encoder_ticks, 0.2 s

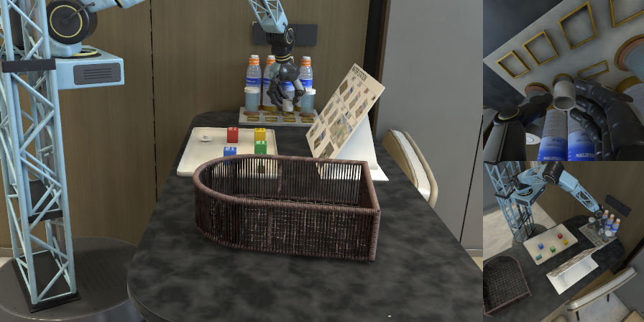R joints 27 58 35 90 -42 26 -91, 881 -11 76, 31 15 -94, -45 89 0, 39, tips 0 -31 176, 30 26 178, 0 32 178, -30 24 177. Torso joints 509. Base. Camera -353 -1631 523, 50 80 -33, 85 -53 2
2358,2707,2447,3073,1566,2343,1009,39,0,-31,176,30,26,178,0,32,178,-30,24,177,509,0,0,2048

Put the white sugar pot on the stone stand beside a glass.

2364,2715,2452,3069,1568,2344,1002,24,0,-26,175,30,26,178,0,25,177,-30,25,177,509,0,0,2048
